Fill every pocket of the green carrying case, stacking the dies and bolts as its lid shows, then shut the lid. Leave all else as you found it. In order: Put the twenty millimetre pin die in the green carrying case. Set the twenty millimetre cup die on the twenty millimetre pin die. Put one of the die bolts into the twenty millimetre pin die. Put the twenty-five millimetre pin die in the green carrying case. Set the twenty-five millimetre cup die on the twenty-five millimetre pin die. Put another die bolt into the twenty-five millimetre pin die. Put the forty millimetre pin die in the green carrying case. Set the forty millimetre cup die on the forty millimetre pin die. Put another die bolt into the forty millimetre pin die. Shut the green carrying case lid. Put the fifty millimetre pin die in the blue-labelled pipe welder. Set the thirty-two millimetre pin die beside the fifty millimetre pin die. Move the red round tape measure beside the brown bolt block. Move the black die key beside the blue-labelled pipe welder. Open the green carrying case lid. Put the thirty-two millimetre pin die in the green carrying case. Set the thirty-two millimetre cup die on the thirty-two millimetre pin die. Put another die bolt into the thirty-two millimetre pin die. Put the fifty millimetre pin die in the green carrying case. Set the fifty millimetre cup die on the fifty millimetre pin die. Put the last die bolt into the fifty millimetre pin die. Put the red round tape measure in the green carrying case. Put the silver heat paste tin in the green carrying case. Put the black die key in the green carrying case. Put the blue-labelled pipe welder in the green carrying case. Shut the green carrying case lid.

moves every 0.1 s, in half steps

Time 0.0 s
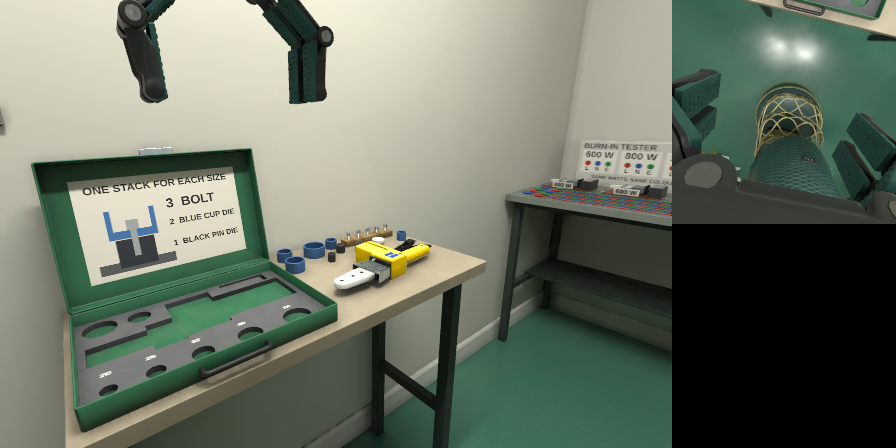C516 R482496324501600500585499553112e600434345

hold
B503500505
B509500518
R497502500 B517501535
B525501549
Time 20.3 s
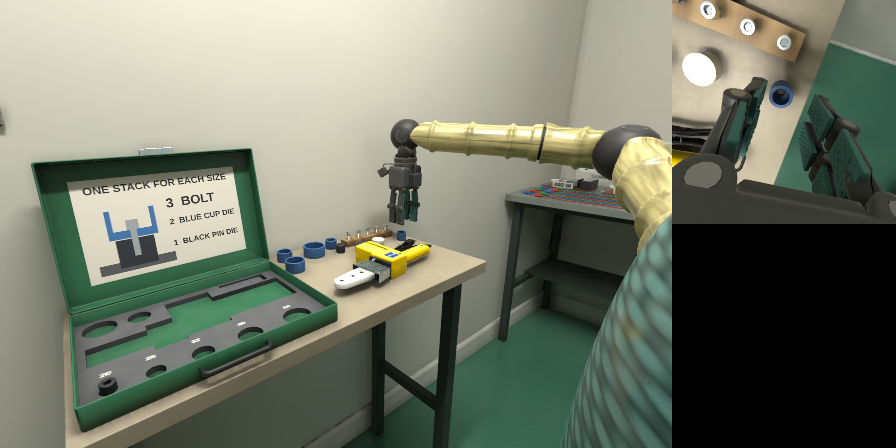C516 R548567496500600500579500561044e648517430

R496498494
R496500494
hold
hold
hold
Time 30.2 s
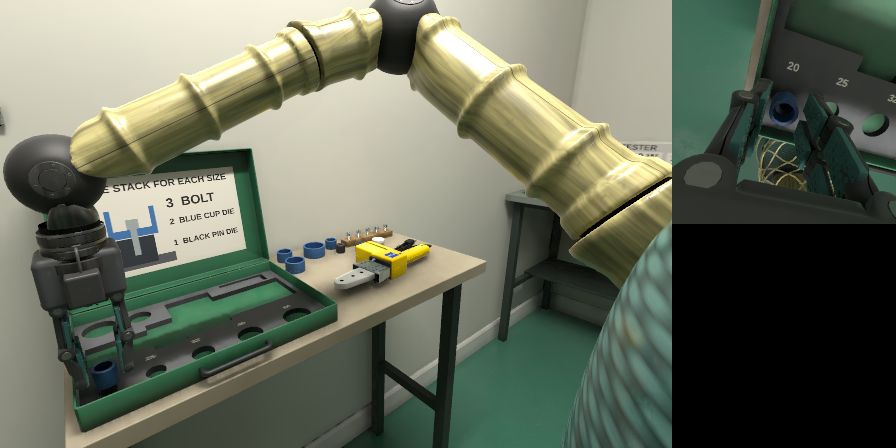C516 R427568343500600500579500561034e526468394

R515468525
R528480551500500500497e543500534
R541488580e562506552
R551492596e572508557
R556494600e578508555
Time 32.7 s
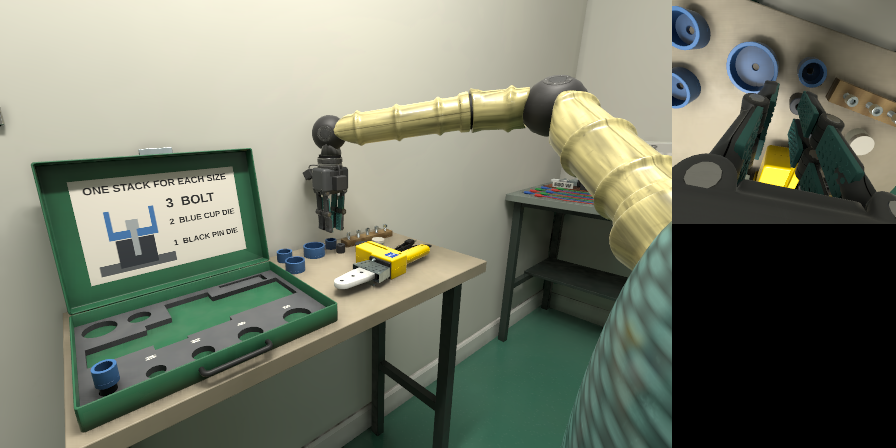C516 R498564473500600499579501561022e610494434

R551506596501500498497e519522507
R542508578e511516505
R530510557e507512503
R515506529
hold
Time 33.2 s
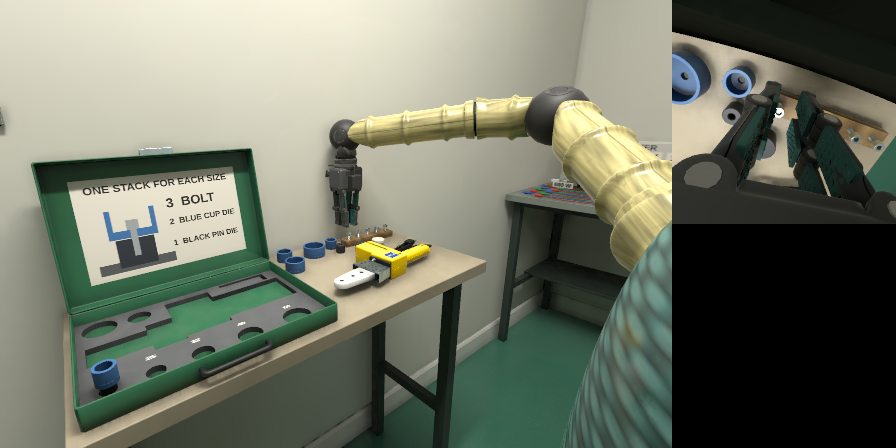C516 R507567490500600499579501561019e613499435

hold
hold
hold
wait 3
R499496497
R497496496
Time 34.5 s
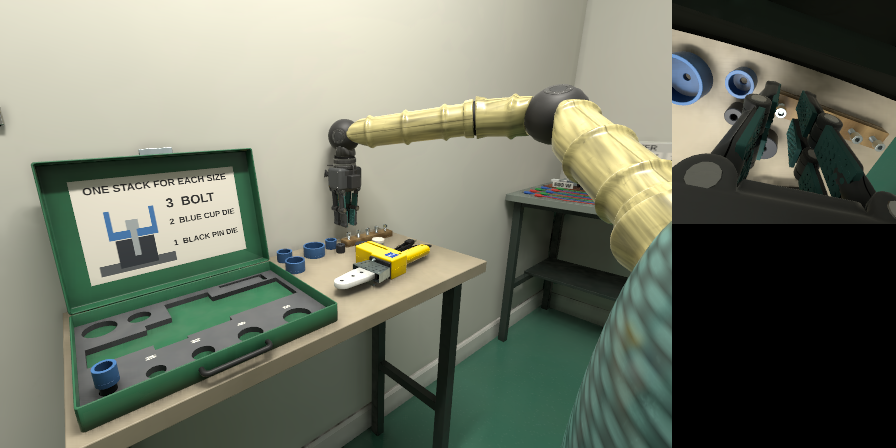C516 R506567489500600500579500561022e613499435

R497532501
R498524499
R499512497
hold
hold
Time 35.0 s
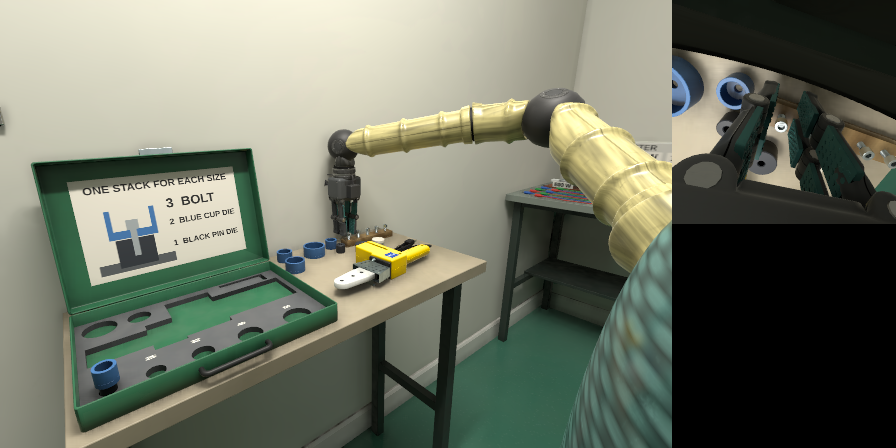C516 R506573489500600499579500561022e612500436

R500498500502500501478
hold
R501498498500500500500
hold
hold
hold
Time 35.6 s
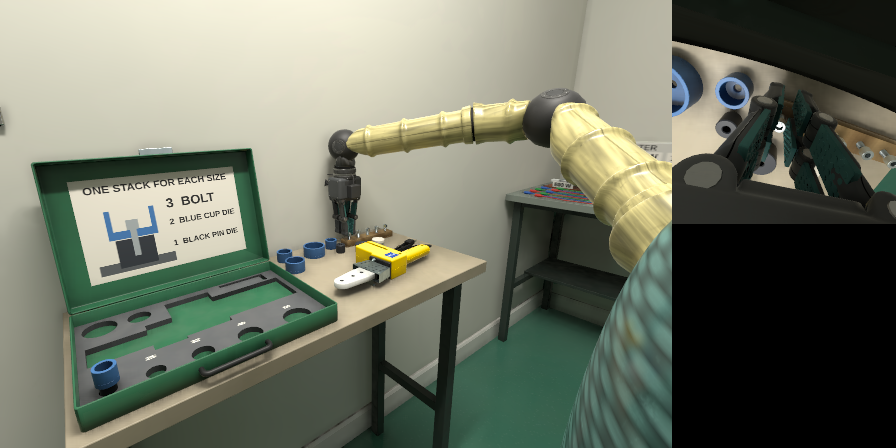C516 R506573489500600500579500561012e612500436

R498490499
R498482499
R499476497e501496498
R498474495e503498499
R488468479
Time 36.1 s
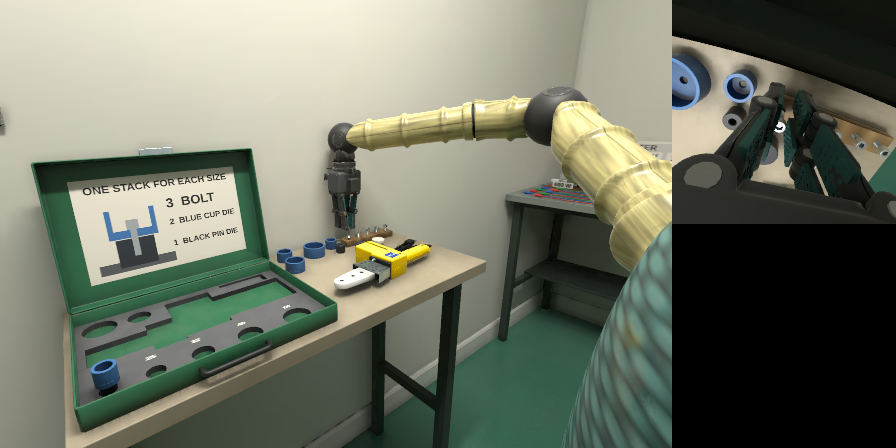C516 R505568489500600500579500561012e613499436

R474462457
R459462429
R447468408e480474490
R441476401e475476492
R442484399e469472491
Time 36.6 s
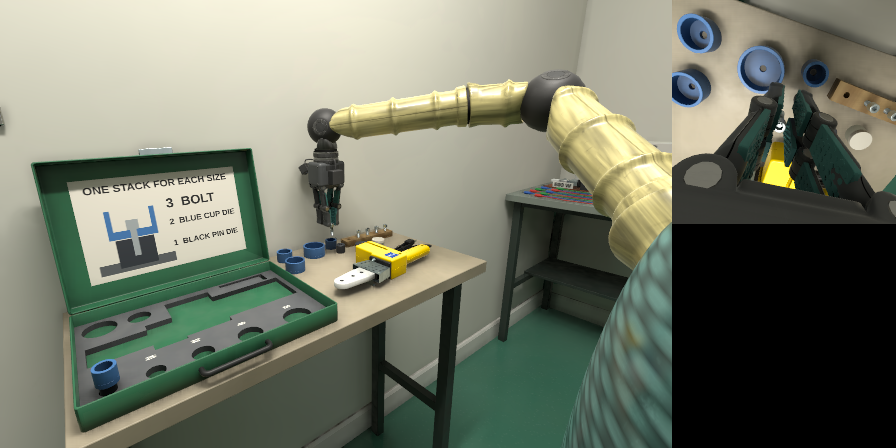C516 R493560467500600501579499561012e608492433

R442486399e465470490
R441488396e459472489
R440492398e455472487
R440494398e451470485
R440492398e448470484
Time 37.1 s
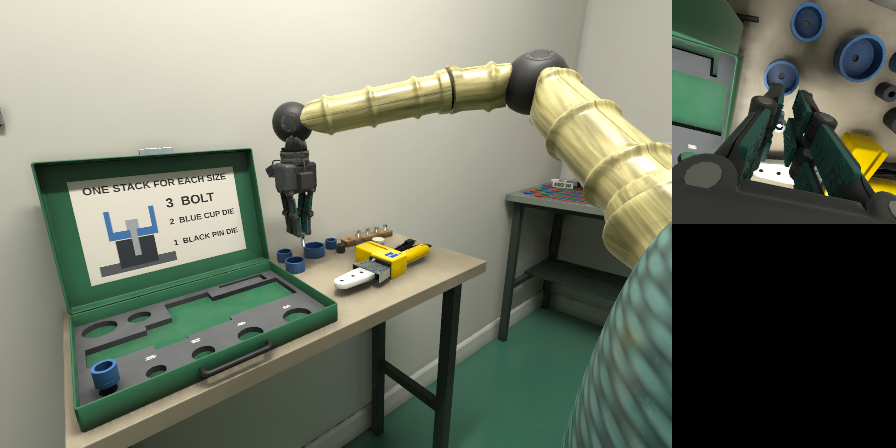C516 R477557439500600501579499561012e597483429

R441494396e443472484
R440496398e442472481
R442496399e439472479
R442496399e436474476
R440496398e433474472
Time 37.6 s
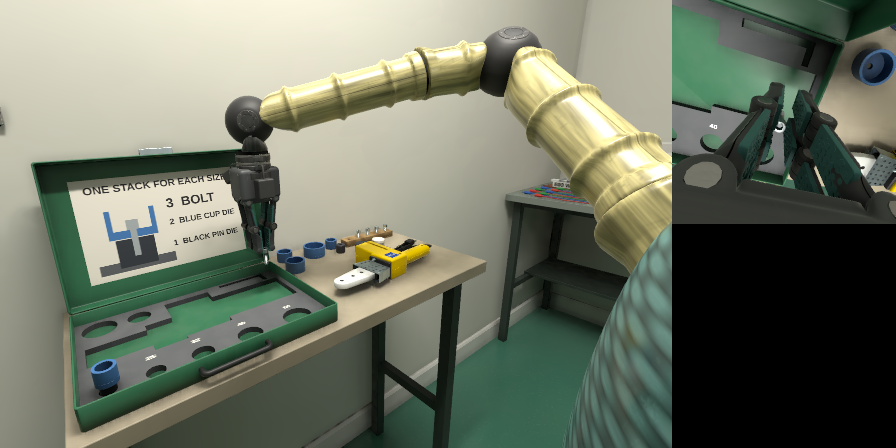C516 R462556414500600501579499561012e580475423

R440496398e430474471
R440496398e429476468
R442498399e428478465
R442500399e427480463
R440498398e426482460
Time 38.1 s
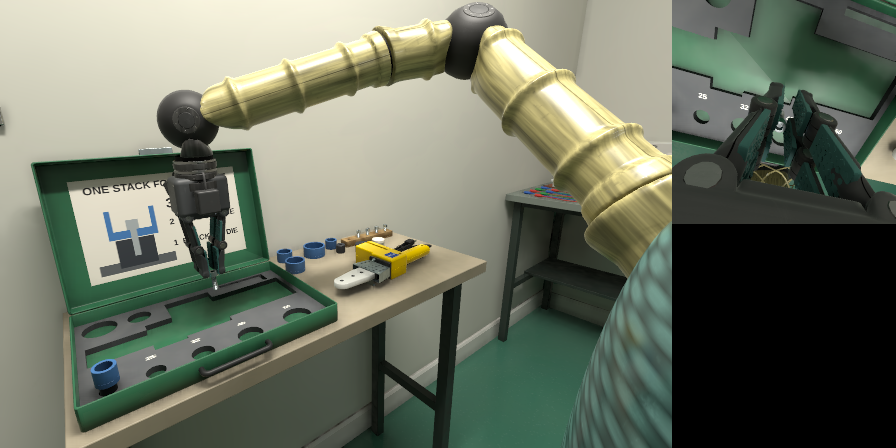C516 R445556383501600501579499561012e559468414

R440498398497500501500e426486455
R442500399e425486453
R442502399e424488450
R442504399e425492448
R444508404e428498447
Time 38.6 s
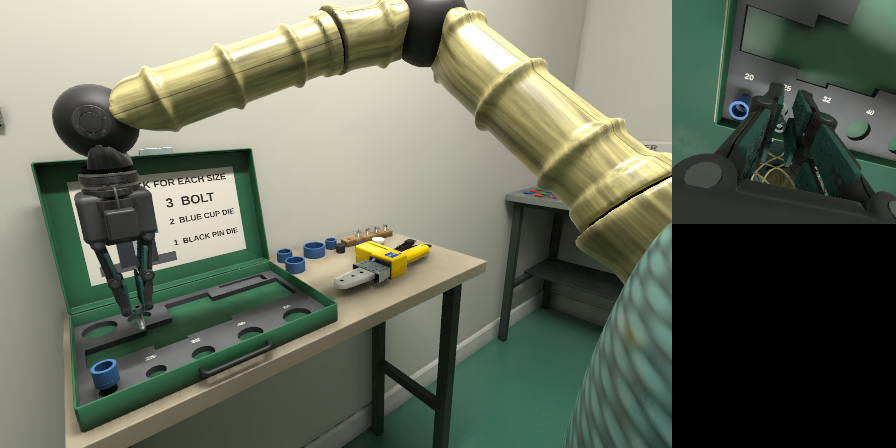C516 R429557355501600500579499561012e538464400

R457514424e442502459
R472520449e459506474
R487514476
R496506494
R500500500
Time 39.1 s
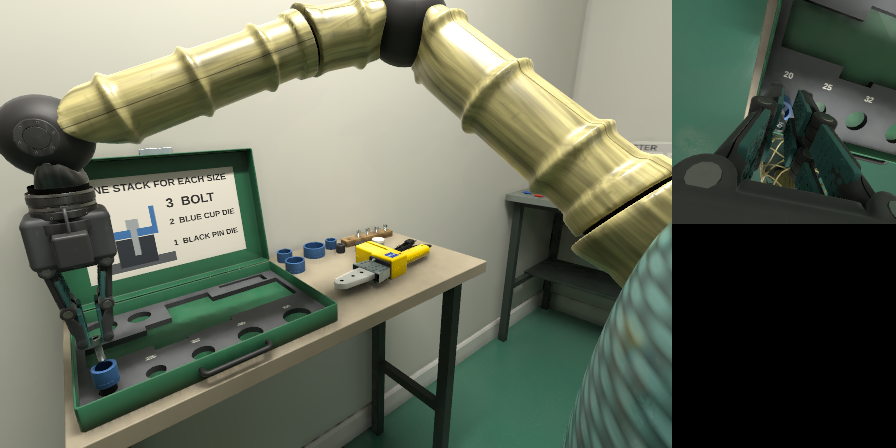C516 R424560346500600500579500561012e528465393

hold
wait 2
R502500501
R501500503
hold
hold
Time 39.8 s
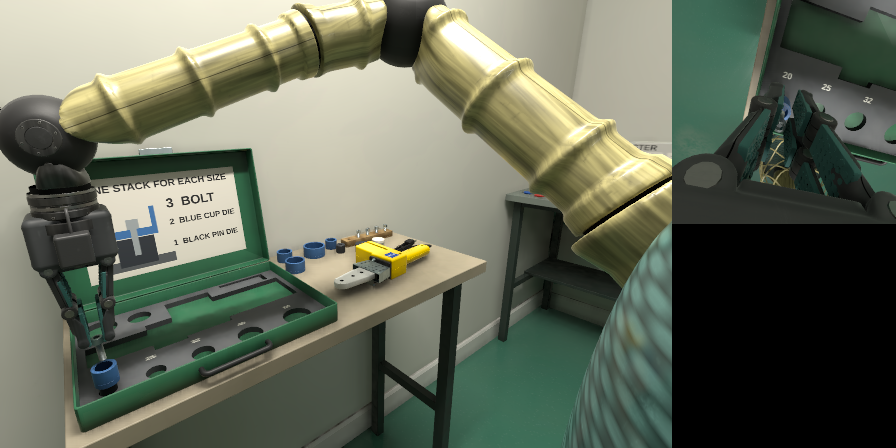C516 R424560346500600500579500561012e528465393

hold
R501502498
R502506496
R502510496
R502512496
R502510496
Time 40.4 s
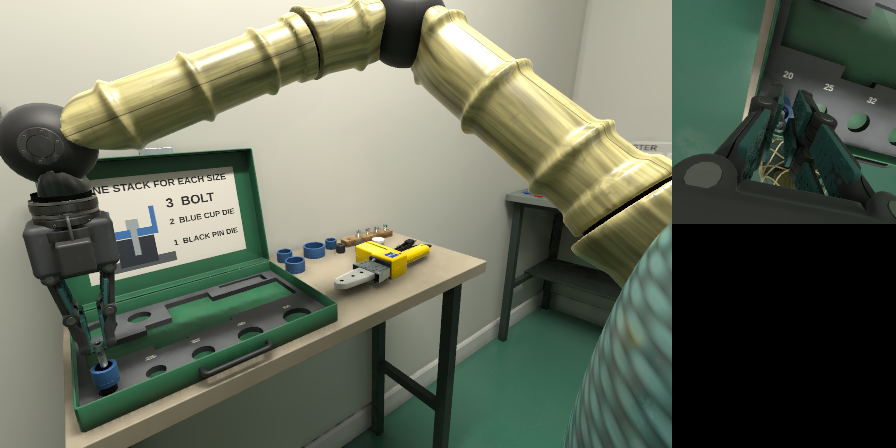C516 R424562346500600500579500561012e528465393

R501510498
R500510500
R500510500
R501508498
R501508498
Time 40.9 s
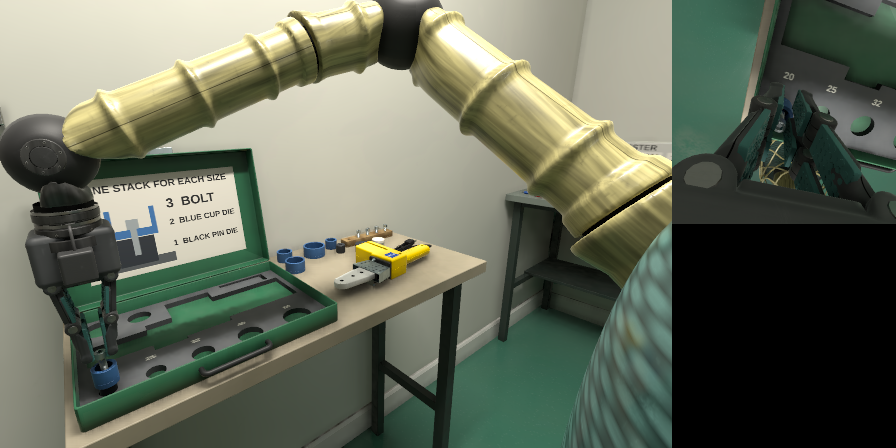C516 R424565346500600500579500561012e527466393

R500510500
R500510500
R500510500e497508505
R498508499
R498508499
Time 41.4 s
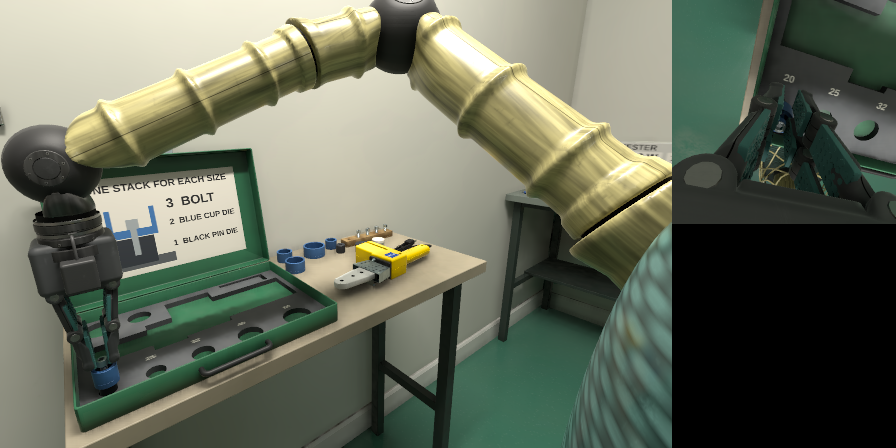C516 R424568346500600500579500561012e526467393

R500504500
hold
hold
hold
hold
R498500499
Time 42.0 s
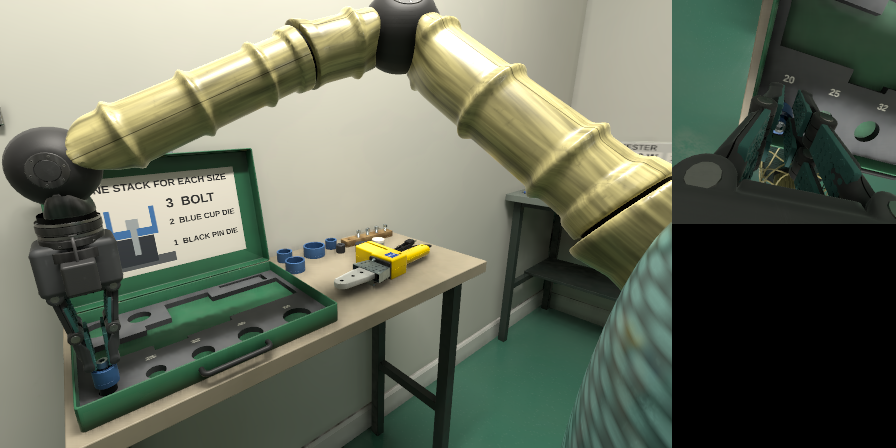C516 R424568346500600500579500561012e526468393

hold
hold
hold
R500500500500500500510
R500500500500500500506
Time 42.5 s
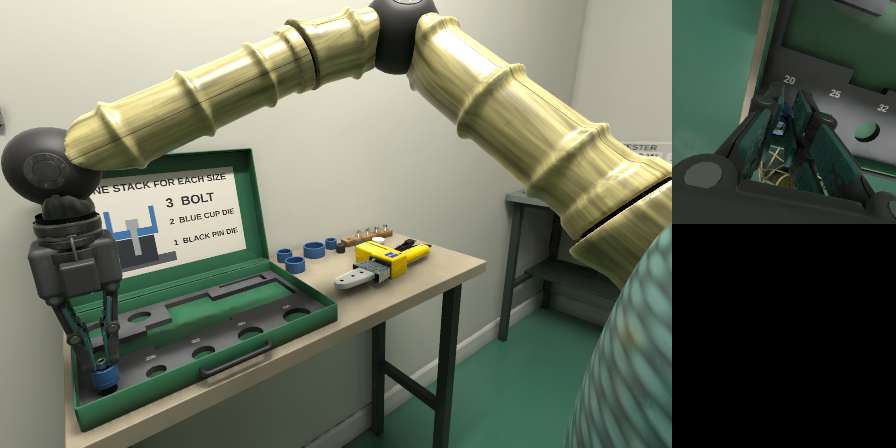C516 R424568346500600500579500561015e526468393

hold
hold
hold
hold
R501490498
R503480504
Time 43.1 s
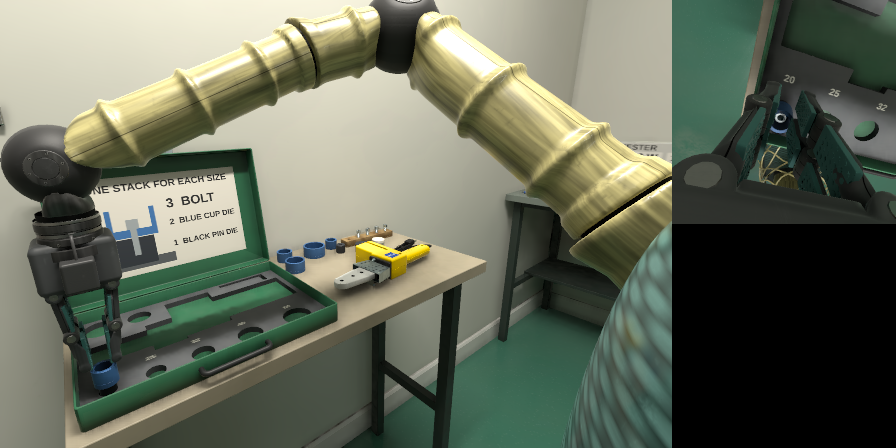C516 R424567346500600500579500561018e526467393

R516478526500502500500
R535482552500504500503e547494532
R551486578500508500500e566498547
R561492594500510500500e579500553
R563494599500510500500e583502553
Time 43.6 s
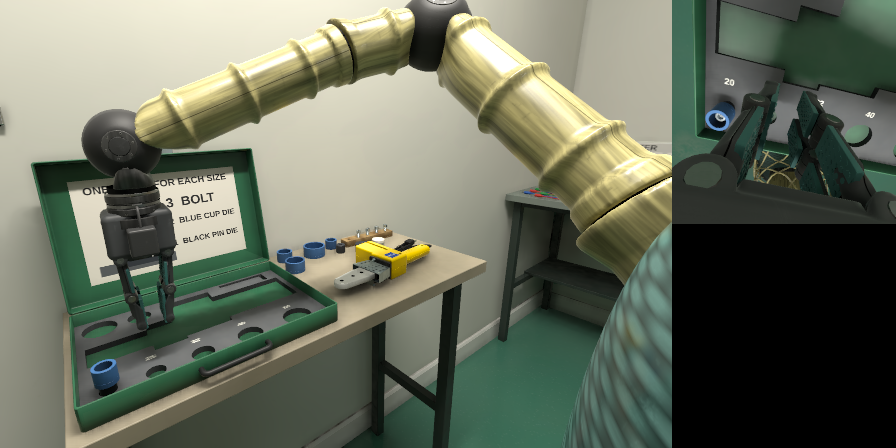C516 R436563364500600499583501556021e540466402

R565496600501508498500e583504549
R565498600501510498500e583506544
R565498600501510498504e582510542
R564498602501510498500e583512540
R565500600500510500505e582514537
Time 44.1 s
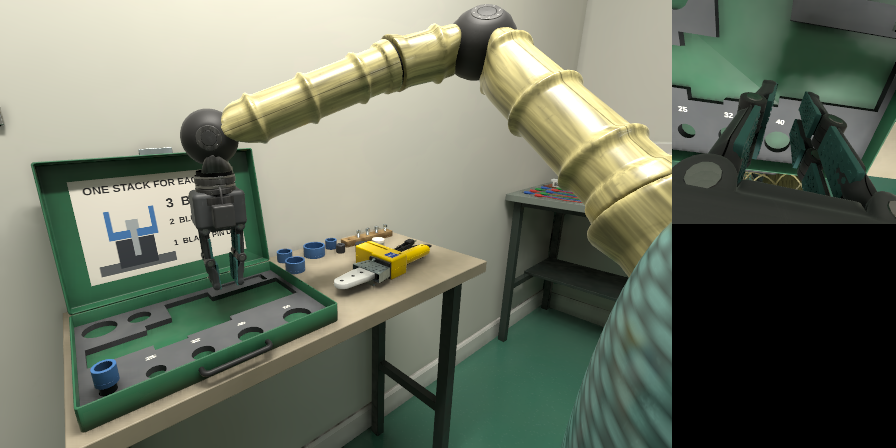C516 R454562392500600499588501548026e564468415

R563500599503510499500e580516532
R565498600503510499500e577520528
R563500599501510498500e578522527
R565500600501510498503e575524525
R565500600501510498500e572524521
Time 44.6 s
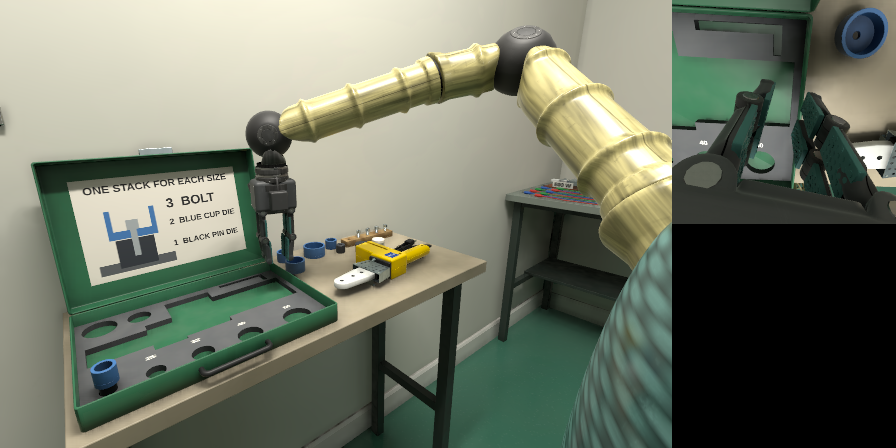C516 R472563420500600499592500539029e586475424

R563500599501510498500e568524520
R563502599503510499500e566526516
R565502600503510499503e564528515
R565502600501510498500e560530513
R563504599500510500500e555530511
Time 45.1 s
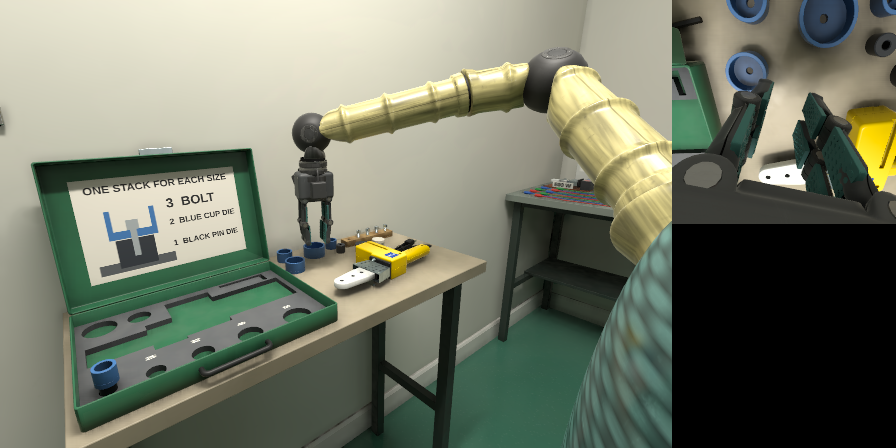C516 R490564447500600499595500530032e605483429

R563508599503510499500e551530509
R562508597503510499503e542528509
R549512577501508498500e531524509
R536516555
R517512530503502499500
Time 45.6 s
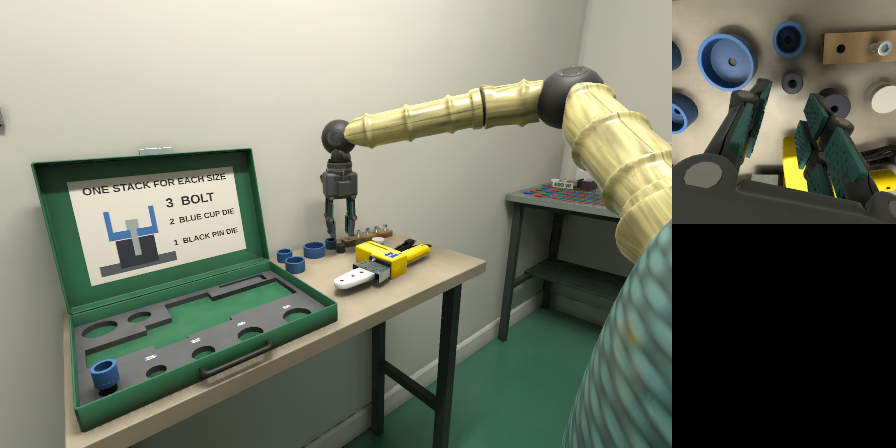C516 R503567468500600499597500524035e615490431

R505502509
hold
hold
hold
hold
R497498496
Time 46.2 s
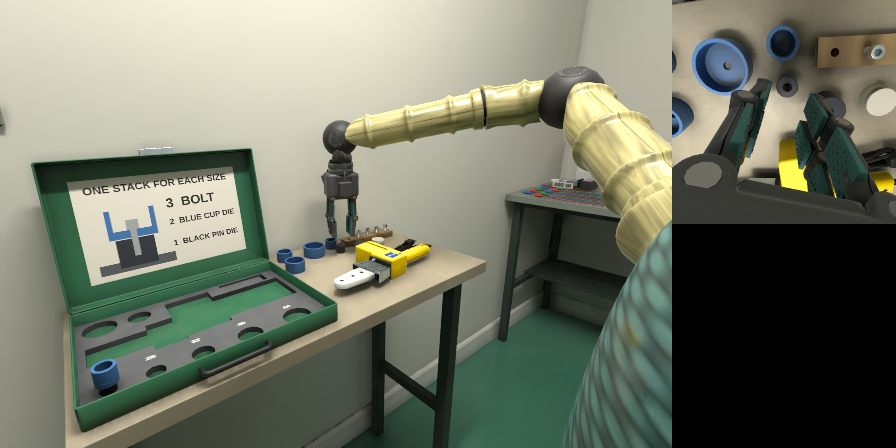C516 R503567469500600500597500524035e616491431

hold
hold
hold
R499524497
R499548497
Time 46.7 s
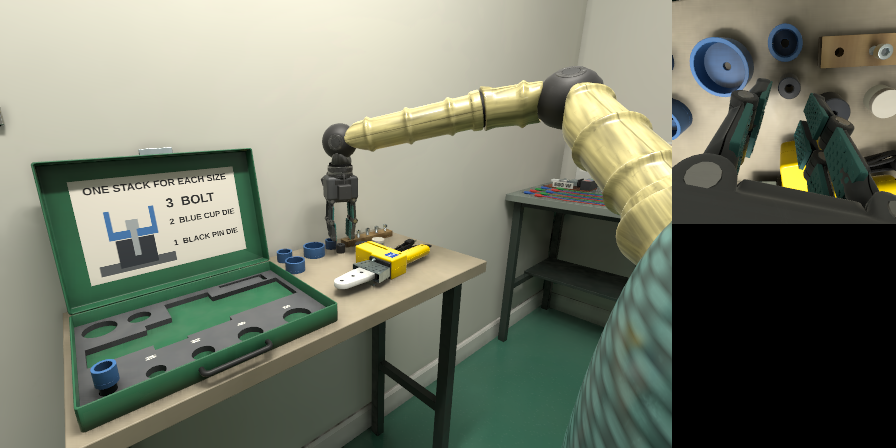C516 R503571468500600500597500524035e615491431

R500550500
R500536500e498518508
R499520497
hold
hold
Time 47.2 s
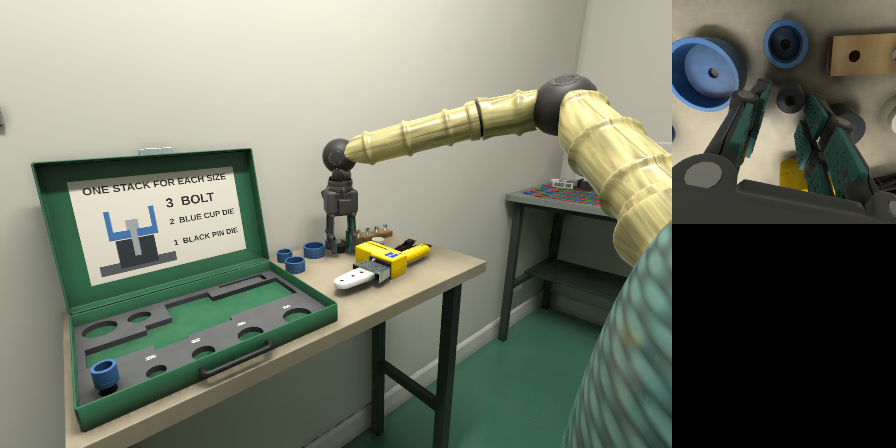C516 R503578468500600500597500524035e615494433

R501496498500500500465
hold
hold
hold
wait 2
R495472491502494501500
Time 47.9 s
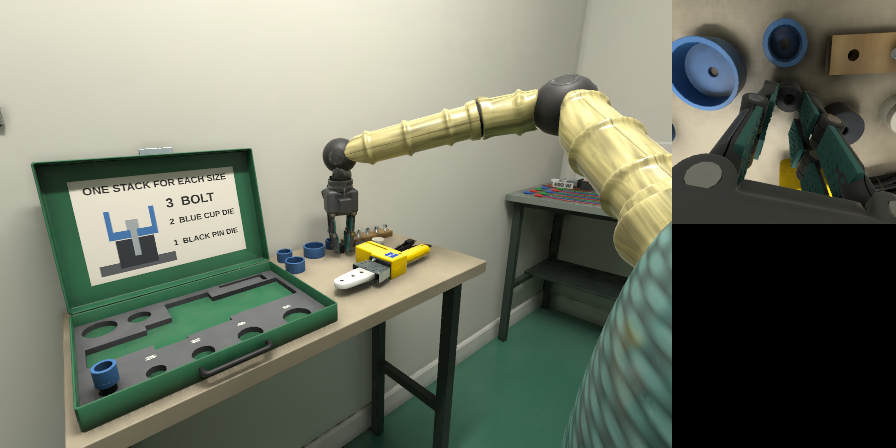C516 R503578468500600500597500524023e615494433

R488446479502486501500
R472436447502472501500e494474488
R455444418504460500500e483474489
R445456402504452500500e474472490
R444468395504448502500e469474491
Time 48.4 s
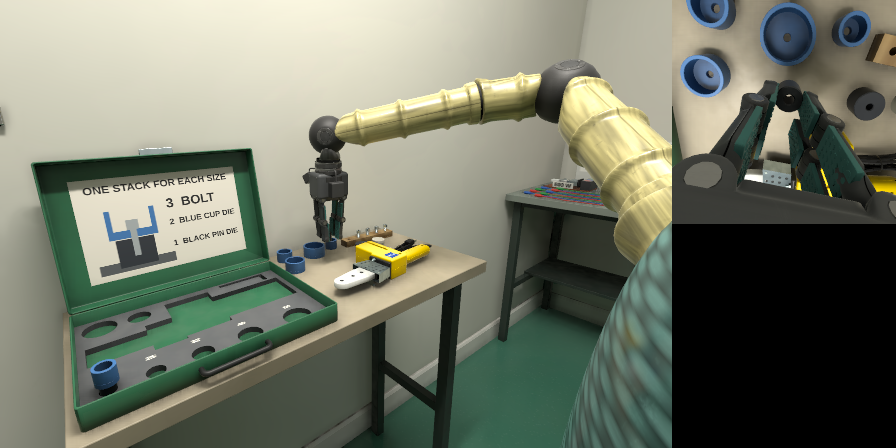C516 R494564452499600503586499551023e612487430

R443478393503448504500e466476492
R442484394503448504500e461480494
R440488393502448505500e456482494
R441492392500448504500e454484493
R441494392500448504500e448484493
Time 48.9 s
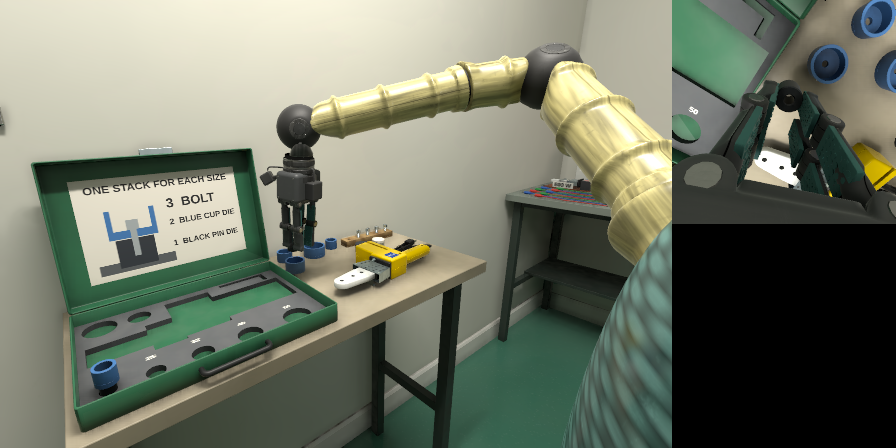C516 R479559423494600505551499586023e600481428

R441496392502448505500e444486493
R441496392501448507500e441490494
R442500390499446506500e436494494
R441500392497446505500e431494491
R441502392499448506500e427496489
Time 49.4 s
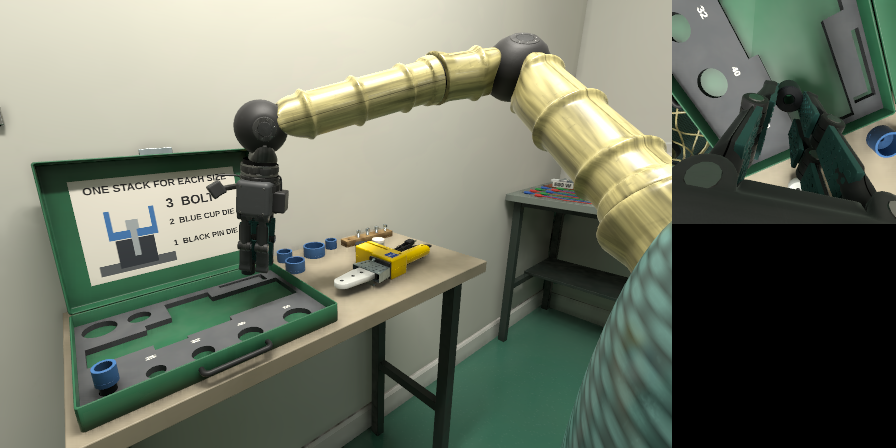C516 R463559394488599501503499600023e583477425

R439504391499448506500e426500488
R441508392497448505500e419506488
R440514393497448505500e417512489
R441520396497450505500e415516488
R450534407496454505500e420524490
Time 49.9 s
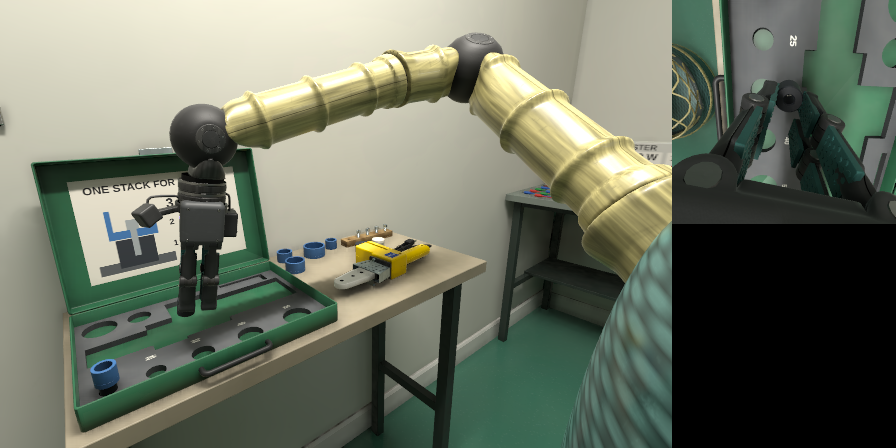C516 R447562364485599494455499589023e560478421

R459546425496460505500e430530493
R474550457496476503500e453530500
R490544484499490502500e478524505
R499526497499498502500e495512506
hold
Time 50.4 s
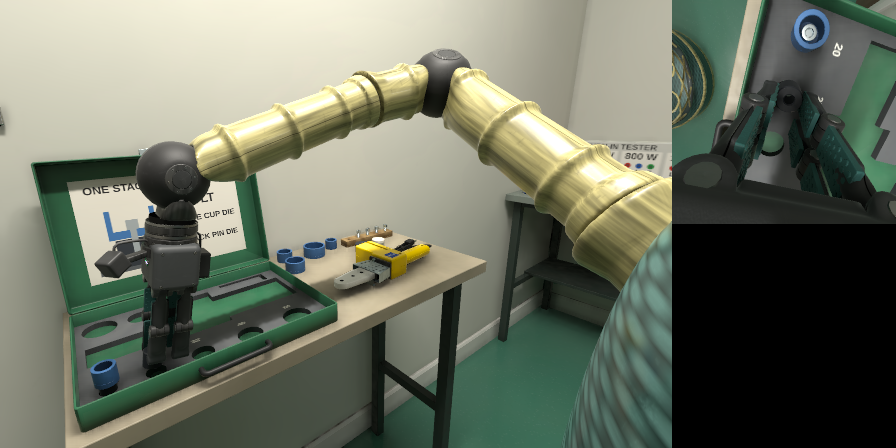C516 R441572354485598489438499579023e549484420

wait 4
R500500500
hold
hold
R500500500
R500504500
R500510500
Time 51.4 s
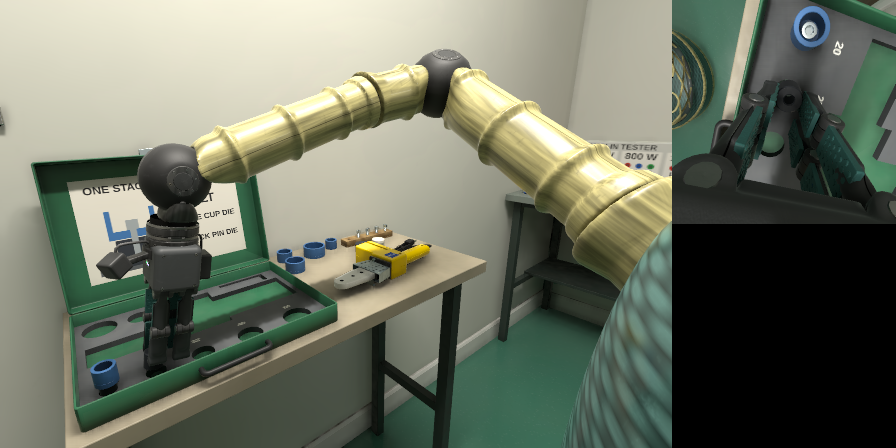C516 R441573354485598489439500579023e549484421

R500512500
R500508500
R502506501
R502504501501500498500
R502500501504500495500
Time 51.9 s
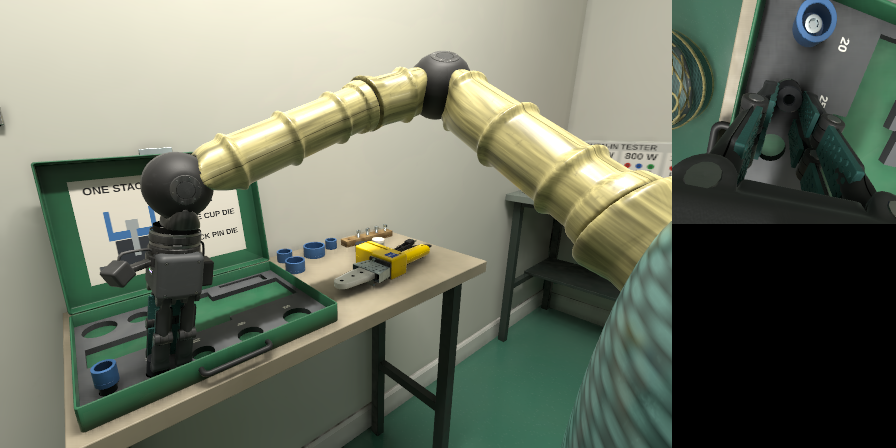C516 R442575354485598489439500579023e548484421

R499500497507500490500
R498500495511500486500
R495504496512500484500
R495504496511500486500
R497506496509500491500e473498482
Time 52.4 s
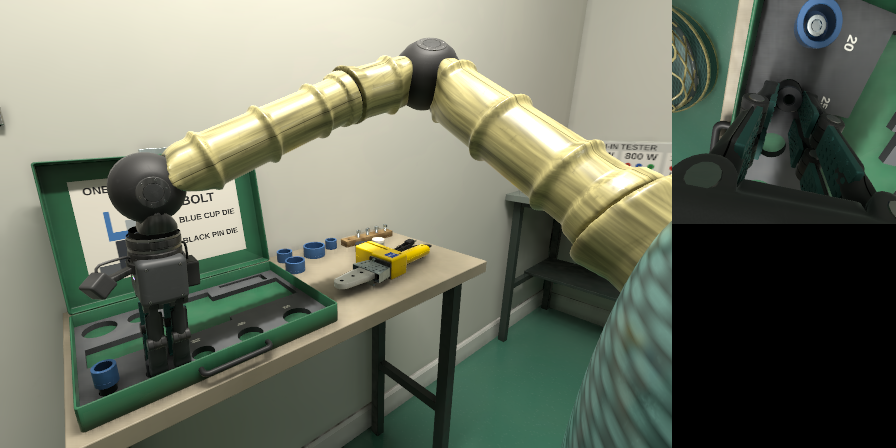C516 R441576354497600498439500579022e540480414

R498506499505500494500
hold
hold
hold
hold
R500500500500500500510
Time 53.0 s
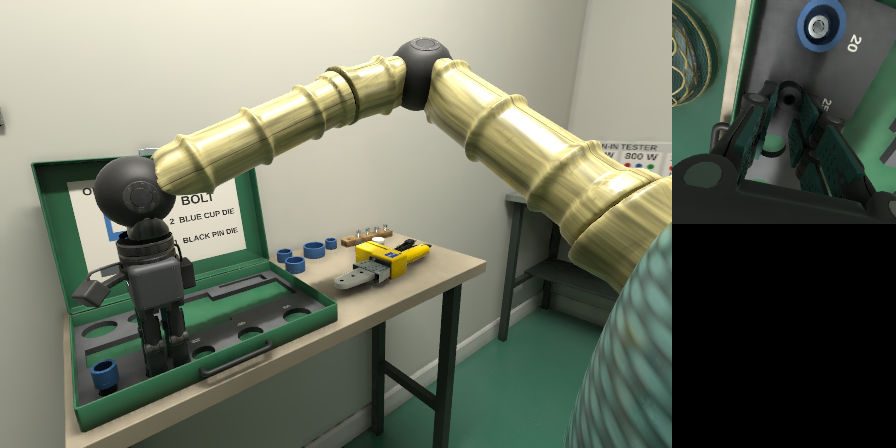C516 R441577354500600500438500579022e538481413

R501500498500500500508
hold
R498500499
hold
R500500500
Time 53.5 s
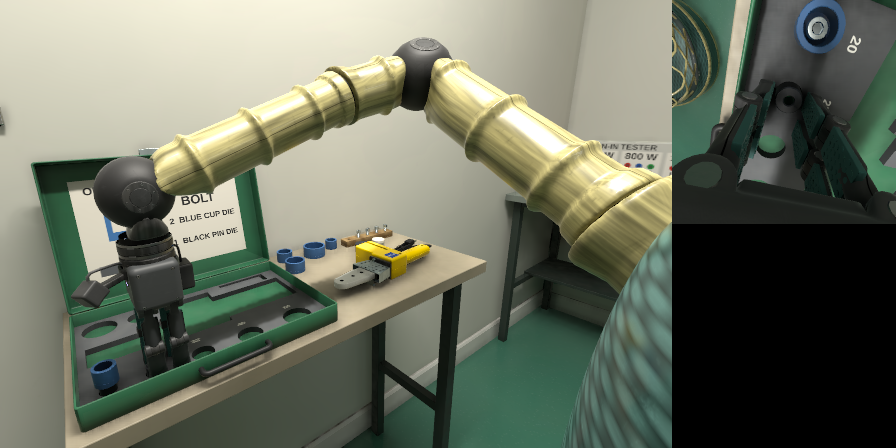C516 R441577353500600500438500579030e538481413

hold
hold
R500496500
R501482498
R503468504
R513468528
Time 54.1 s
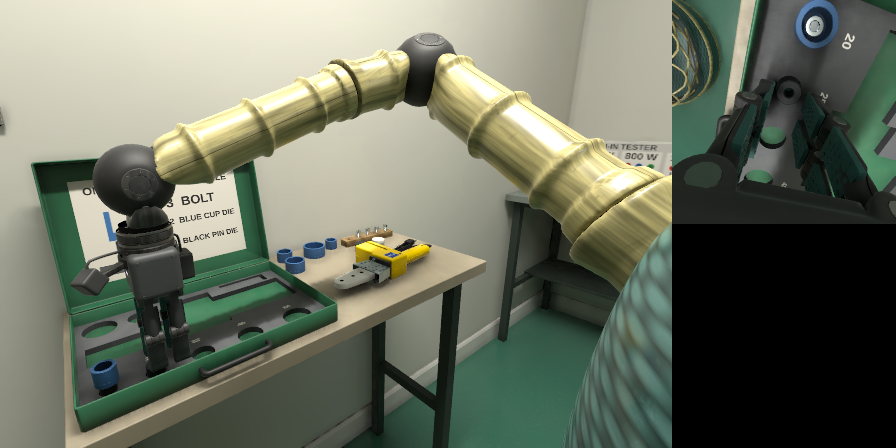C516 R441572355500600500438500579030e539479412

R524476560e552502530
R537484589500502500500e570512543
R546490607500504500503e582516546
R548492612e587518544
R549494615500502500504e586520539
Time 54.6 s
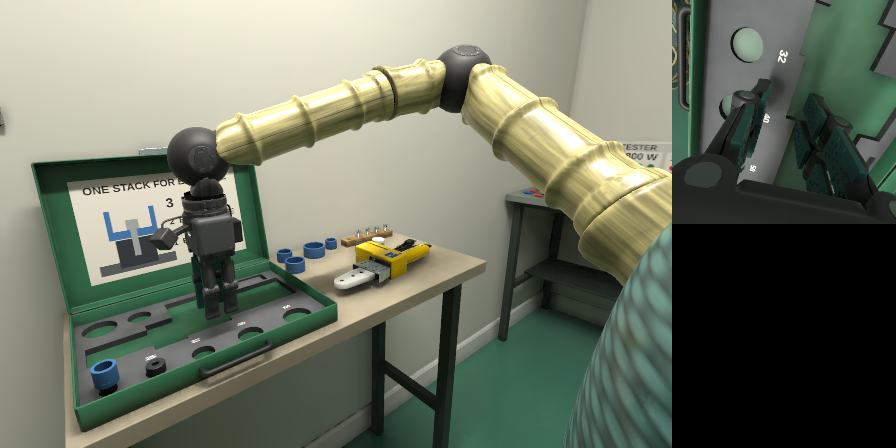C516 R452569381500600500440500580035e559482423

R549494615501504498500e583522536
R550494613e578524531
R548496612503502499500e576526528
R547498614502502501500e573526524
R549498615500504500500e570526521
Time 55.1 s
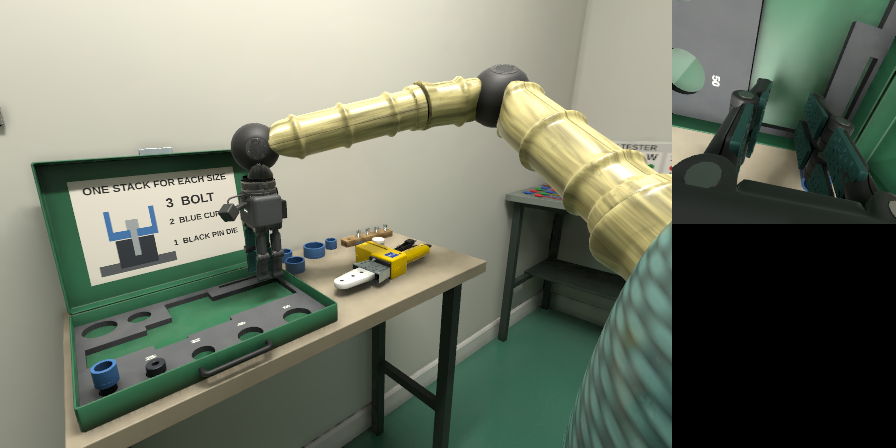C516 R466568412499600499442500582035e581489432

R550498613501504498503e563526517
R547498614e557526514
R545498613503502499503e554526513
R548498612502504501500e550526511
R550498613e545524508
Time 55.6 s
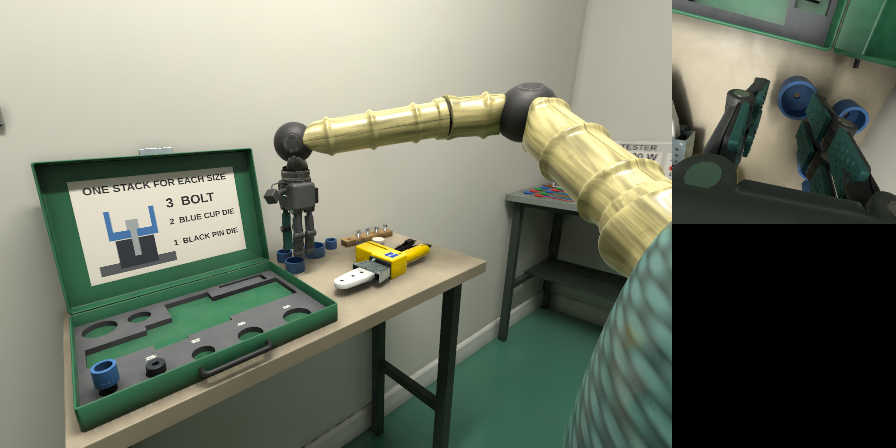C516 R478568440500600499444500583040e598497436

R550498613501504498500e539522508
R548498612e530520506
R546498611503502499500e524518505
R545498609503502499503e522518504
R538498592e513516504
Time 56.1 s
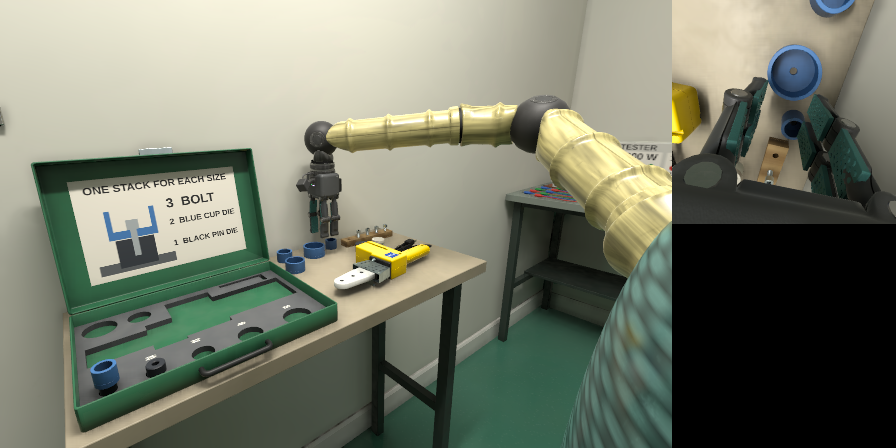C516 R491567472500600499446501584043e606503438

R529500569503502499500
R516498536
hold
hold
hold
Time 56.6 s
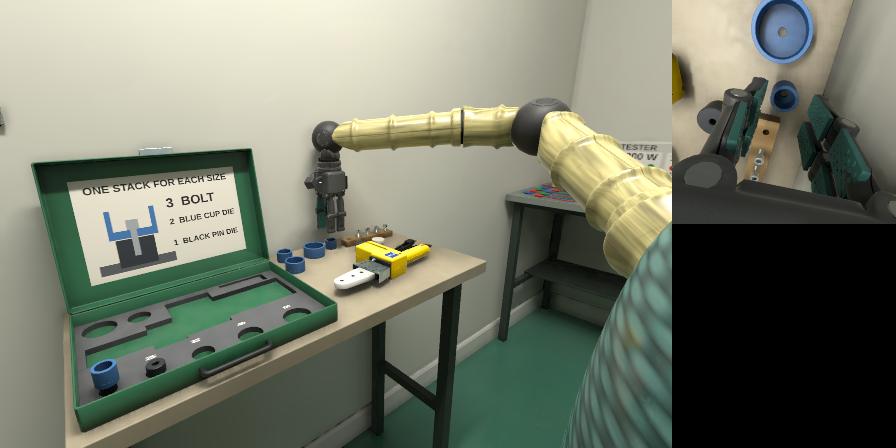C516 R495567481500600500447500585043e608504438

hold
hold
hold
R497498496
hold
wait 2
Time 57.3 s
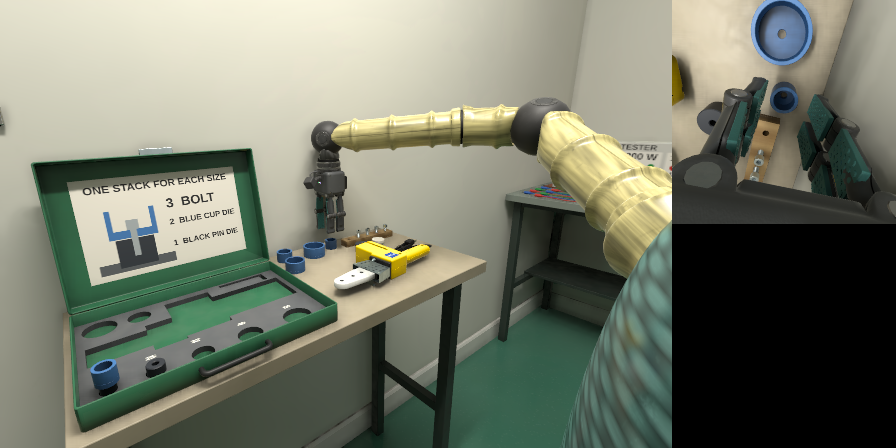C516 R495567481500600500447500585043e607504438

R500522500
R499546502
R499550502
R500536500
R501516498
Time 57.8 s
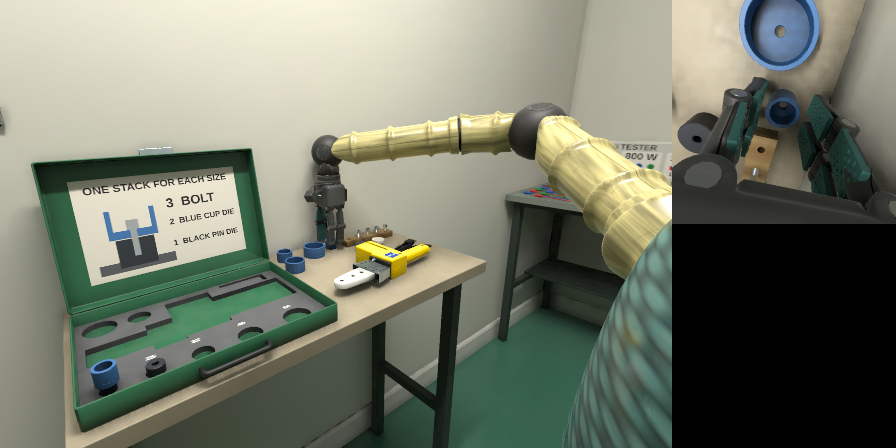C516 R495577481500600500447500585043e607506439

R499504497
hold
R500498500500500500460
R500498500500500500460
R499498497500500500460
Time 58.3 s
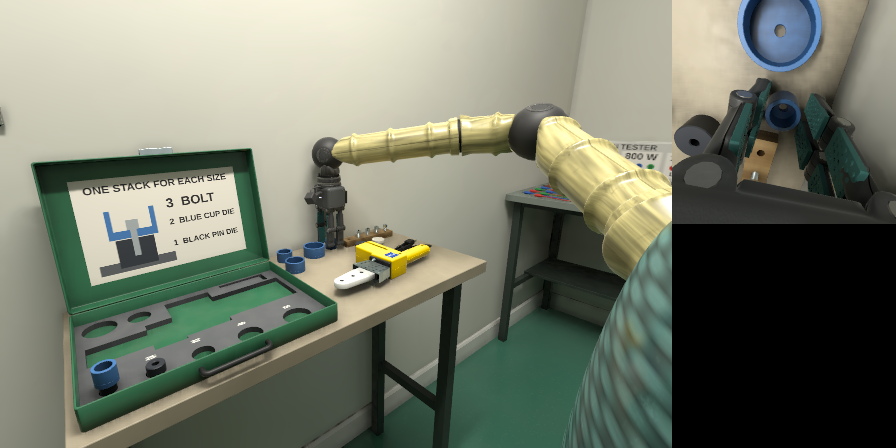C516 R495578481500600500447500585030e607507439

R499498497500500500469
hold
hold
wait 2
R496472494e503498499
R493448483500502500500
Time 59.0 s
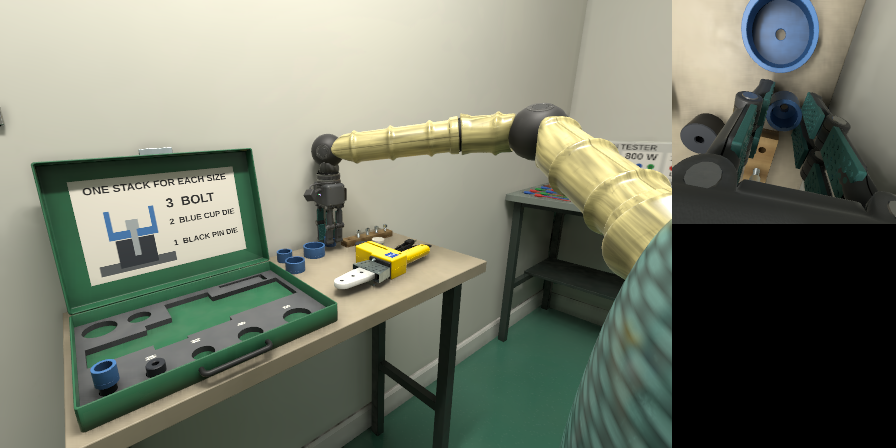C516 R495574480500600500447500585030e607507439

R481438453
R465442421500502500500
R456458403500504500500e480470490
R454476398e477478493
R451490394498502499500e470476492
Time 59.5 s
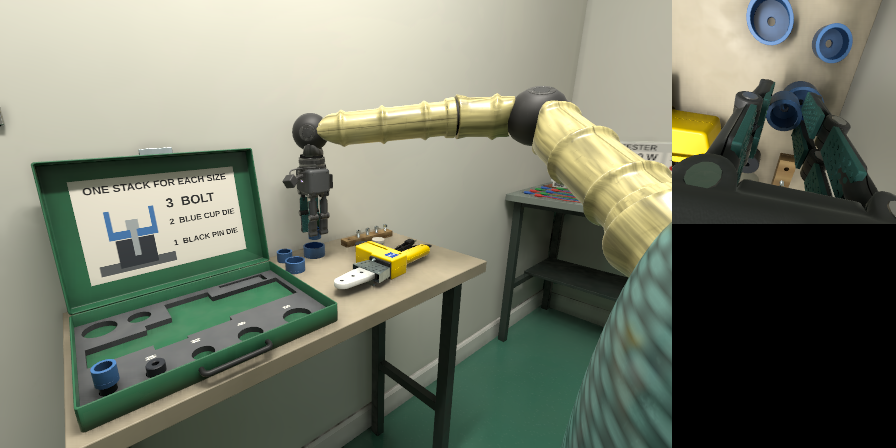C516 R485563458500600501450500586030e604499436

R452496392498504499500e466476492
R451498390e460476492
R452498392497504501500e458476491
R452500392497504501500e454474489
R452500392499504502500e449474486
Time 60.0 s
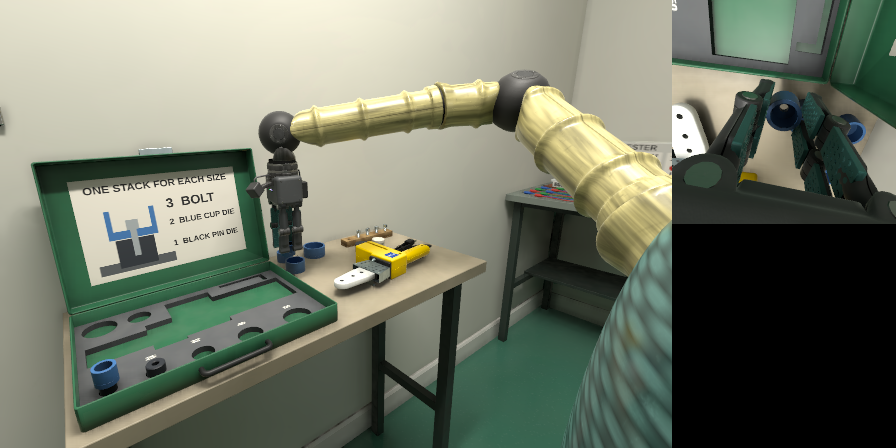C516 R472563428500600500453500588030e592491434

R452500392500504500500e443474484
R450498392e438472481
R452498392497502501500e434474479
R452500392497504501500e435474478
R452500392e431474473
